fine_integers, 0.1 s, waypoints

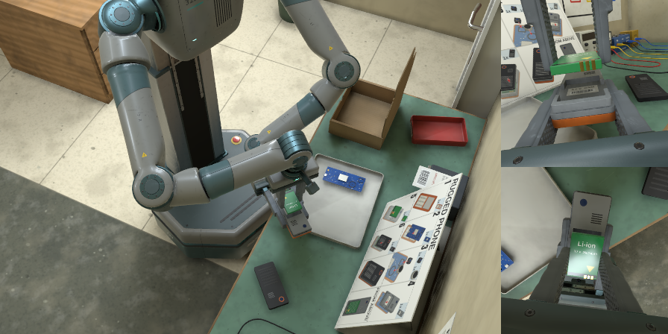R 577 -128 129, -5 2 -100, -34 -94 0, 43. L 606 -138 69, 94 -33 -6, -34 -94 0, 58. Camera 1106 -685 1428, -44 35 -83, 67 74 -4
57678,-12843,12925,-30823,5371,872,4263,60559,-13833,6870,21001,-3629,19778,5756

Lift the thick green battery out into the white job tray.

59023,-11362,13925,-30828,5370,821,3270,60518,-13834,6872,20974,-3613,19794,4741
